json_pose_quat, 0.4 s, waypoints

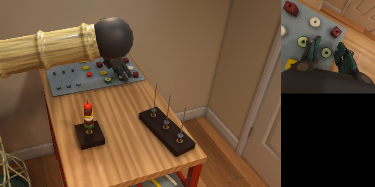R 779 56 38, 51 7 -86, 14 -99 0, 52. Base. Camera 305 -1060 803, 37 72 -59, 91 -42 5
{"arm": {"position": [0.779, 0.056, 0.038], "rotation": [0.018, -0.962, -0.069, -0.265], "gripper": 0.052}, "base": [0.000, 0.000, 0.000]}

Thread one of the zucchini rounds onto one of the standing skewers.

{"arm": {"rotation": [0.019, -0.960, -0.071, -0.270], "gripper": 0.029}}
